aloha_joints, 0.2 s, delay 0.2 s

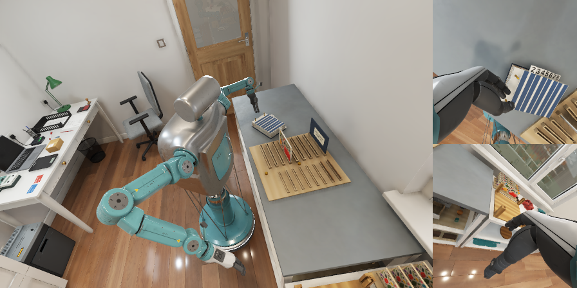R joints 29 121 -63 130 44 -14 60, 322 -467 163, 0 0 -100, 100 0 0, 96, tips 15 -12 123, 21 106 124, 4 106 125. L joints -51 50 65 73 98 -94 68, 161 614 115, 48 -78 -40, 16 -37 91, 18, tips 15 -31 124, 21 -63 125, 4 -63 125. Torso joints 328. Base. Camera 549 -661 1076, -40 61 -68, 91 37 -20
[-0.882, 0.868, 1.130, 1.283, 1.711, -1.634, 1.184, 0.18, 0.015, -0.031, 0.124, 0.021, -0.063, 0.125, 0.004, -0.063, 0.125, 0.513, 2.105, -1.097, 2.272, 0.768, -0.242, 1.055, 1.00, 0.015, -0.012, 0.123, 0.021, 0.106, 0.124, 0.004, 0.106, 0.125, 0.328, 0.000, 0.000, 0.000]

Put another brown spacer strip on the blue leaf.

[-0.793, 0.793, 1.112, 1.644, 1.638, -1.468, 1.105, 0.19, 0.015, -0.031, 0.124, 0.021, -0.064, 0.125, 0.005, -0.063, 0.125, 0.513, 2.104, -1.097, 2.272, 0.768, -0.243, 1.055, 1.00, 0.015, -0.012, 0.123, 0.021, 0.106, 0.124, 0.004, 0.106, 0.125, 0.328, 0.000, 0.000, 0.000]
